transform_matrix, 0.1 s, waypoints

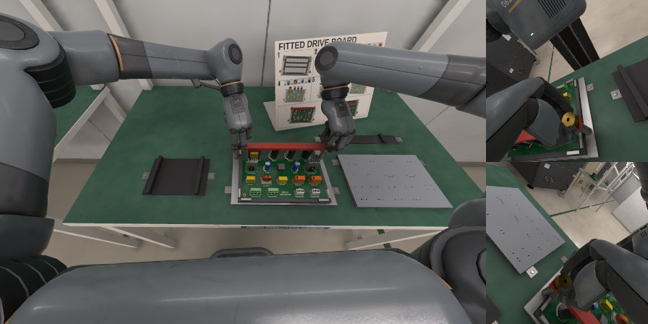R 444 -292 84, 0 1 -100, -98 -22 -1, 18, tips 16 29 123, 25 67 124, 6 62 123, -13 40 64. L 463 4 86, 0 0 -100, 96 29 0, 19, tips 16 -30 123, 25 -67 125, 6 -64 124, -13 -40 64. Base. Head -3 56. Camera 122 -3 475, 55 -3 -83, -5 -100 0
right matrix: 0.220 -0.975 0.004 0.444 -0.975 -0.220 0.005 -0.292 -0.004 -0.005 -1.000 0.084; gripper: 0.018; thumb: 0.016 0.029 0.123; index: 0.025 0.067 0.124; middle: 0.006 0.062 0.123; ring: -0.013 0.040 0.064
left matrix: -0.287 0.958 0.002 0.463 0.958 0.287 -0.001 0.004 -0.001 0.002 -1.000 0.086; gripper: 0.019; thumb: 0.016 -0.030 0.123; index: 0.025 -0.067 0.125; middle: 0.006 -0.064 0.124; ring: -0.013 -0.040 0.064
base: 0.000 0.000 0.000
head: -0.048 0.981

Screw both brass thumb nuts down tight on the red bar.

right matrix: 0.206 -0.979 0.005 0.444 -0.979 -0.206 0.005 -0.294 -0.004 -0.006 -1.000 0.085; gripper: 0.004; thumb: 0.020 0.055 0.113; index: 0.024 0.053 0.120; middle: 0.006 0.054 0.119; ring: -0.013 0.040 0.062
left matrix: -0.272 0.962 0.005 0.462 0.962 0.272 -0.001 0.003 -0.003 0.005 -1.000 0.086; gripper: 0.004; thumb: 0.019 -0.051 0.116; index: 0.024 -0.054 0.121; middle: 0.006 -0.054 0.120; ring: -0.013 -0.040 0.062
head: -0.052 0.981
